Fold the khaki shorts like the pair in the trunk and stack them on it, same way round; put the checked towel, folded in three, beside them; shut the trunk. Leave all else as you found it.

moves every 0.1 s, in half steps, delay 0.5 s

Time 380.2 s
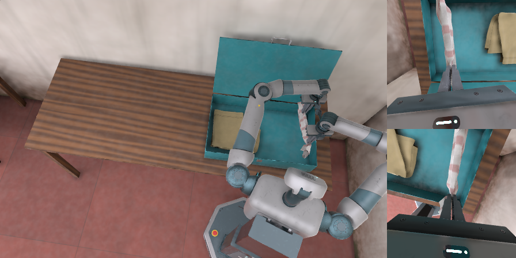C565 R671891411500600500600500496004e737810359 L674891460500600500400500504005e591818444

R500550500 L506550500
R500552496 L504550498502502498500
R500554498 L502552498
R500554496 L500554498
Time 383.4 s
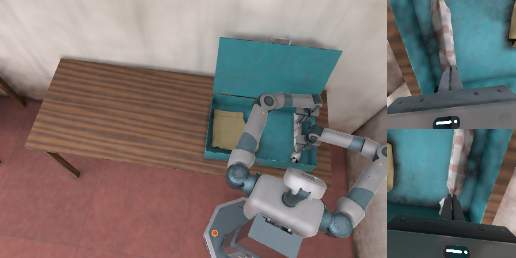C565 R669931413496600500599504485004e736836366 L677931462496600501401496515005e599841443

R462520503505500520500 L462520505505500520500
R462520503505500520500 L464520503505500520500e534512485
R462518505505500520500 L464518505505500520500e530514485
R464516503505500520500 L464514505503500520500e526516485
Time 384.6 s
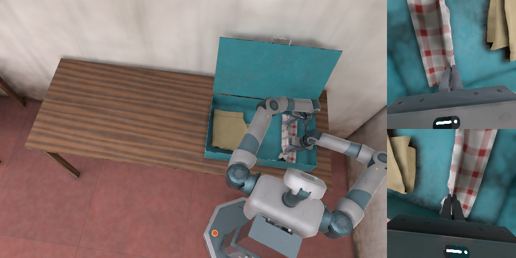C565 R653940416468595505593532486004e738852363 L660940465467594505407467514005e605845439

hold
hold
hold
hold
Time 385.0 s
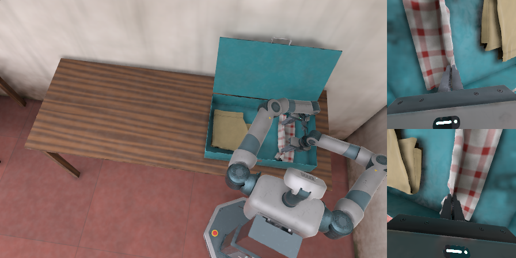C565 R648942416459591506590542486004e739857360 L655942465459591507410458513005e608848438

hold
hold
hold
R496498498
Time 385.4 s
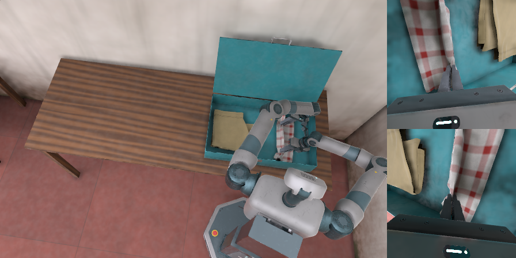C565 R647943417455589507588545486004e740859360 L654943465455589507412455513005e609848437

L496496500
hold
R496498496
hold
hold
R498498498
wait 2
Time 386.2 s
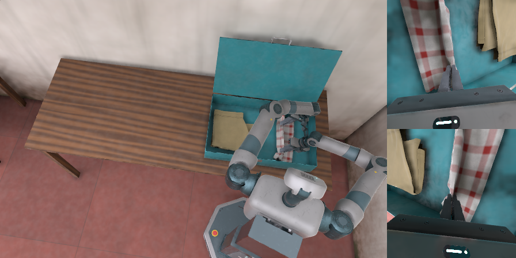C565 R647943417455589507588545486004e740859360 L654943465455589507412455513005e609848437

R500502498 L500504498
R502508496500500502500 L502508498500500502500
R504514496 L504514498
R506516496 L506514498
R508514496500500498500 L506514498502500498500
R508512496500500494500 L508512498500502494500
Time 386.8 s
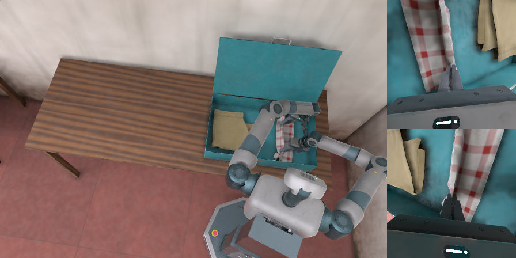C565 R647943417455589507588545486004e740859360 L654943465455589507412455513005e609848437

R510510496500500490500 L510510498500502490500
R510510496498500488500 L512510498500500488500
R510510496498500488500 L510508496500500488500
R510510496498500488500 L508508498498500486500
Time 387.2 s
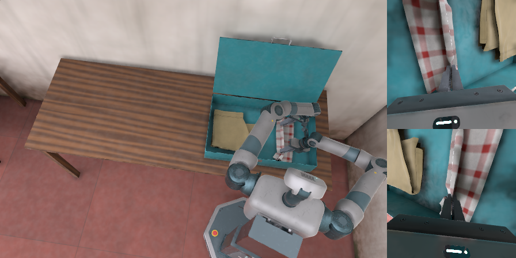C565 R648946416455589507588546486004e740861359 L655945465454589507412454513005e611851435

R506508496498500484500 L506508498498500482500
R504508498495500478500e471476537 L504508500495500478500
R502510498495500472500e463470545 L502506500495500474490
R502510498493500470500e455474549 L500506500495500472500
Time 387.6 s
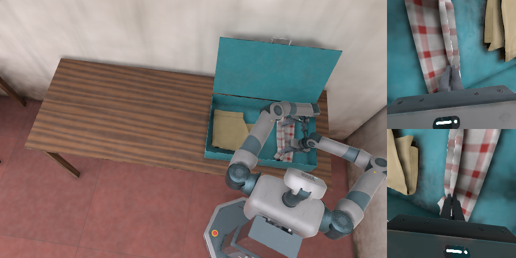C565 R650947416460591506590541486004e739859360 L657947465459591507410459514005e610851436

R502510498493500470500e451478549 L498508500495500472500
R500512498493500470500e447480549 L498512500495500472500e437494528
R502514498495500470500e447480547 L498512500495500472500e437498526
R500514498495500470500e447482545 L498512500495500470500
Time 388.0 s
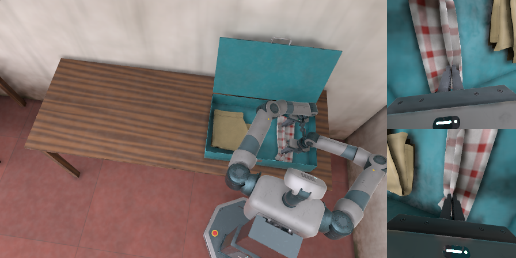C565 R650948416469595505594532486005e736856364 L658948465469595505406469514005e603850440

R502514496495500470500e443484546 L498512500495500470500
R502512498495500472500 L500512500495500472500
R504512498495500480500 L500512500497500480500
hold
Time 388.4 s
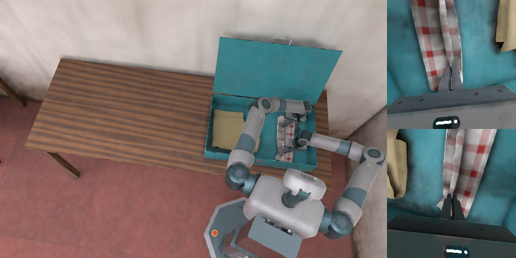C565 R650948416484599503597517485005e729851372 L658948465483599503403483515005e593848445

hold
hold
R502508498500502500500 L498506500500500502500
R500502498500502504500 L496500500500500506500
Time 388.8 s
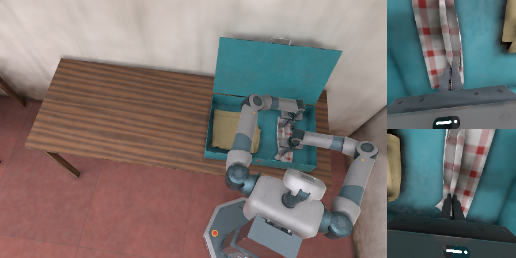C565 R650948416498600501599502485005e721848378 L658948465498600501401498515005e583848448

R500498498500502506500 L496496500502500508500
R500494498500500508500 L496494500502500508500
R498496496 L496494500502500506500
R494498496500500504500 L492496500
